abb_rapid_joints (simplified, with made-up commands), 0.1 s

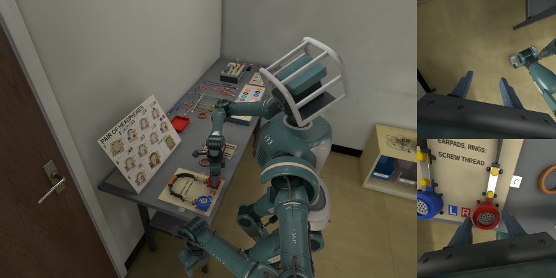R joints 73 20 -86 117 -105 95 82, 325 -16 49, 0 1 -100, 24 -97 -1, 64. L joints 73 96 -83 127 84 -80 -4, 304 400 66, 1 1 -100, -59 -81 -1, 57. Torso joints 345. Base. Camera 177 812 950, 16 -76 -62, -98 -20 0
T_ROB_R: MoveAbsJ [72.9,20.3,-86.0,117.2,-105.4,94.9,81.9], v10, fine, tool0;
T_ROB_R: g_MoveTo 63.9;
T_ROB_L: MoveAbsJ [72.6,95.6,-83.2,127.3,84.4,-80.3,-3.6], v10, fine, tool0;
T_ROB_L: g_MoveTo 56.9;
Set_torso [344.5];
Set_base [0.0,0.0,0.0];

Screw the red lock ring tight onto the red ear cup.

T_ROB_R: MoveAbsJ [75.1,20.6,-88.2,117.4,-104.3,92.6,52.5], v100, fine, tool0;
Set_base [0.1,-0.1,0.0];
